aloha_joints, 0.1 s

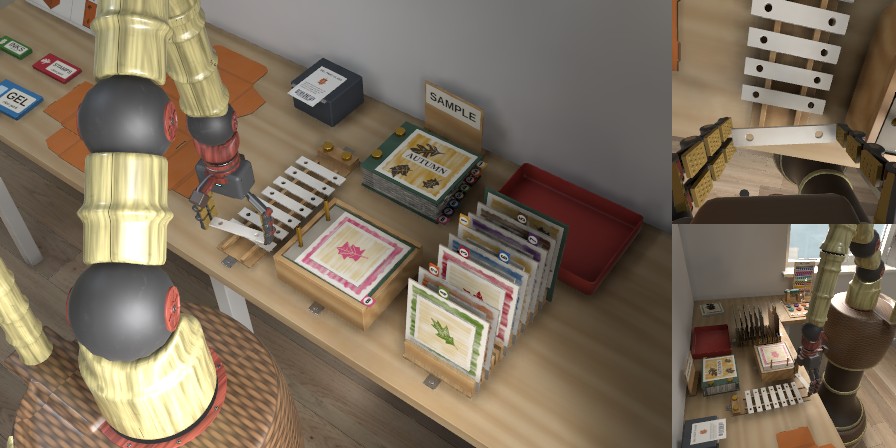R joints -33 51 -6 125 0 10 21, 434 266 848, 1 0 -100, 22 -98 0, 119. Torso joints 324. Base. Camera -253 -620 2075, 49 45 -75, 61 -79 -8
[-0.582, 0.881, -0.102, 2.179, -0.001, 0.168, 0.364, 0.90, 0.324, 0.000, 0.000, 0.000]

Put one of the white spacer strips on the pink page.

[-0.570, 0.838, -0.109, 2.193, 0.006, 0.206, 0.197, 0.83, 0.324, 0.000, 0.000, 0.000]
